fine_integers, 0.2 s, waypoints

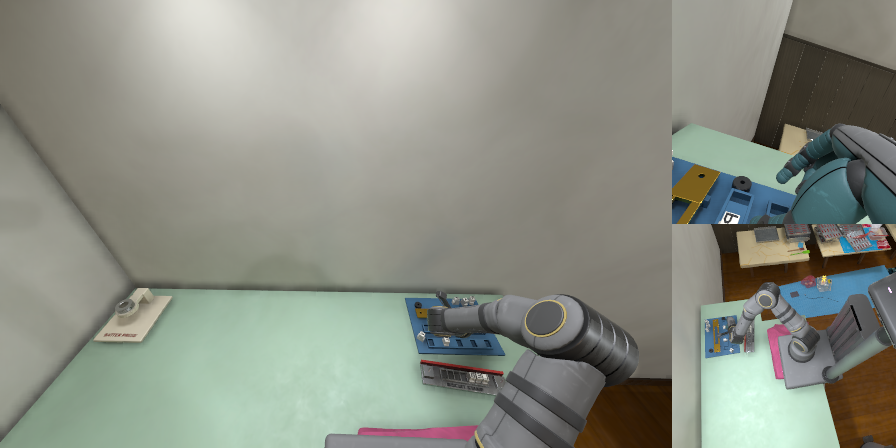R 462 -252 892, 46 -30 -84, -21 -95 23, 21, tips 13 16 105, 13 63 105, 5 37 62. Base. Camera 27 161 1577, 81 3 -58, 3 -100 0
46210,-25209,89212,27655,-2077,7184,2097,1307,1614,10468,1255,6277,10542,547,3664,6218,0,0,0

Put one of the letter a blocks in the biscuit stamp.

48047,-25832,89215,27261,582,6923,2041,1299,1558,10470,1294,6343,10512,545,3708,6207,18,-12,0
